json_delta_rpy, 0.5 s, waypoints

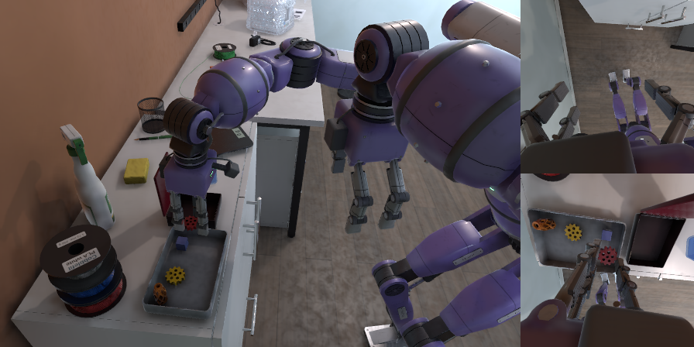R 743 -58 103, 4 -1 -100, -36 -93 0, 34. L 477 107 279, 0 0 -100, 0 -100 0, 128. Camera 719 506 688, -16 -75 -64, -98 18 3

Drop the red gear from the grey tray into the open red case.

{"right": {"position": {"x": -6.3, "y": -98.4, "z": -22.2}, "rotation": {"roll": -0.6, "pitch": -1.1, "yaw": 6.5}, "grip": 0.23}, "left": {"position": {"x": -0.3, "y": -0.1, "z": 0.3}, "rotation": {"roll": 0.1, "pitch": 0.0, "yaw": 0.0}}}
